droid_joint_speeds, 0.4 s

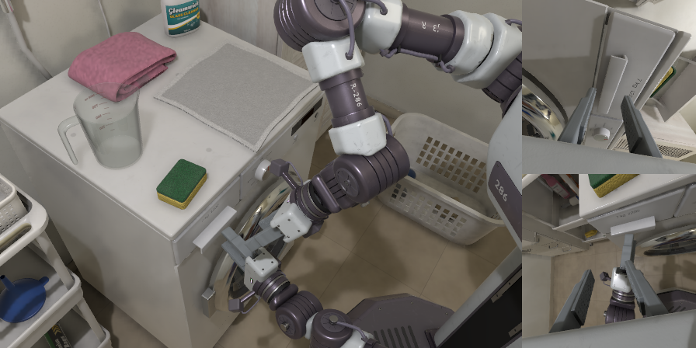R joints 110 6 -130 132 -75 -35 75, 493 -134 137, 58 -13 -80, -55 -79 -27, 52. L joints 21 -1 -49 62 -10 16 -78, 543 -214 15, 54 -84 1, -1 0 100, 42. Torso joints 674. Camera 596 305 860, -14 -62 -77, -99 16 5

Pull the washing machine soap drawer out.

[0.00, 0.00, 0.00, 0.00, 0.00, 0.00, 0.01, 0.50, 0.15, -0.19, -0.02, -0.34, 0.03, 0.11, -0.01, 0.59, 0.000]
